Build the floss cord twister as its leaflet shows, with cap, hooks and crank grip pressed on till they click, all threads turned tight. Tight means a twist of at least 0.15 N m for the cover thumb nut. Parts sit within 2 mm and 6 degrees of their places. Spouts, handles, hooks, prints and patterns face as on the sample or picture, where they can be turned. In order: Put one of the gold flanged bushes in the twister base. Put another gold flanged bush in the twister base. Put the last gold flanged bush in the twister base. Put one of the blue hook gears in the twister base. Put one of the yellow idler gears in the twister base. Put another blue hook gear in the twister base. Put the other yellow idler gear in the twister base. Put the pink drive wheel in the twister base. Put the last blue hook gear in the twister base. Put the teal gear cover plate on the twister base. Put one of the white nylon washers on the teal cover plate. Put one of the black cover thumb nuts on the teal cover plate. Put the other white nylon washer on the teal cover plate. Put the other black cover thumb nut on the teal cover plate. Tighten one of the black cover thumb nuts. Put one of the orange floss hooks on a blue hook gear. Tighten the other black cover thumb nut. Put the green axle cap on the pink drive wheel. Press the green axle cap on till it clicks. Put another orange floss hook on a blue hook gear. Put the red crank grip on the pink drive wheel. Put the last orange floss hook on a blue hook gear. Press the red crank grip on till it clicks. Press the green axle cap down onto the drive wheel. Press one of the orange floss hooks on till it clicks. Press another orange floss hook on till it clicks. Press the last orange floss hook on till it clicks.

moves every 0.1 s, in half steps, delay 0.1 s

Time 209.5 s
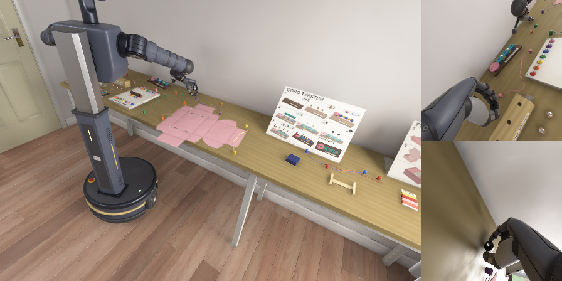C536 R483679649544571444579500562016t515524625i515567626m506544567r490540559l479541553e471610594 L336651680500600500416501446019t515470625i524437625m506436626r491459562l479461557e245593631

Rr500500504l500500503
Rm500500502r500500504
Rm500500502r500500504l500500503
Rm500500502r500500502
Rm500500502r500500502
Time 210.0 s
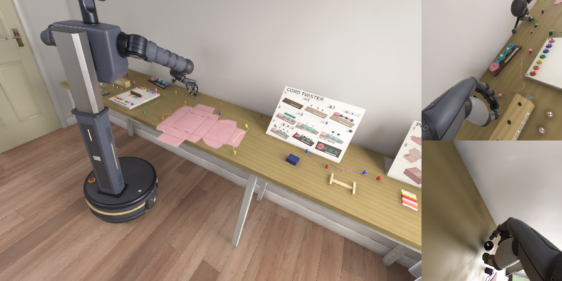C536 R483679649544571444579500562019t515523625i515570626m506544570r490540565l478540558e471610594 L336651680500600500416501446019t515470625i524437625m506436626r491459562l479461557e245593631

R500500500502500501500m500500502l500499501
R500498496510500508500m500500502r500500501
R501496492518500515500m500500502
R503496491528500521500m500500502l501500501
R505496493535500526500m500500502e543478441
R507496494538500529500l501500501e543474435
